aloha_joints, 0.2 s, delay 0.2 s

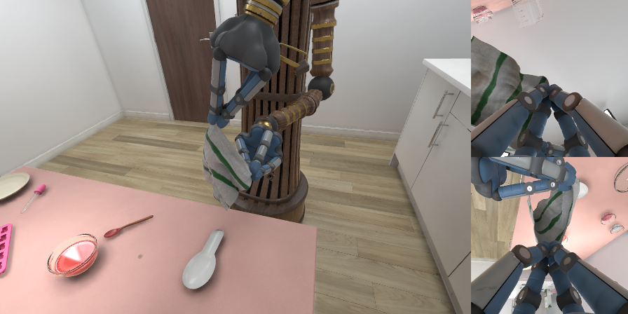R joints -18 94 -107 52 79 -93 86, 770 201 1126, 30 -36 -88, 90 -20 39, 0, tips 0 -10 182, 10 0 184, -2 9 183, -12 -1 184. L joints -68 -9 54 99 -91 -30 32, 771 269 1002, 96 25 12, -17 88 -45, 0, tips 0 9 183, 11 0 184, 0 -8 183, -11 0 182. Torso joints 451. Camera 1124 434 1309, -72 -41 -56, -46 89 -7
[-1.187, -0.158, 0.944, 1.732, -1.585, -0.516, 0.558, 0.00, 0.000, 0.009, 0.183, 0.011, 0.000, 0.184, 0.000, -0.008, 0.183, -0.011, 0.000, 0.182, -0.314, 1.637, -1.861, 0.914, 1.374, -1.623, 1.501, 0.00, 0.000, -0.010, 0.182, 0.010, 0.000, 0.184, -0.002, 0.009, 0.183, -0.012, -0.001, 0.184, 0.451]

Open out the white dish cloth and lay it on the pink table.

[-1.160, -0.237, 0.918, 1.805, -1.388, -0.467, 0.317, 0.00, 0.000, -0.012, 0.172, -0.016, 0.000, 0.168, 0.000, 0.018, 0.168, 0.013, 0.000, 0.166, -0.274, 1.646, -1.879, 1.044, 1.323, -1.586, 1.521, 0.00, 0.000, 0.009, 0.171, -0.019, 0.000, 0.169, 0.000, -0.018, 0.168, 0.019, 0.000, 0.168, 0.451]
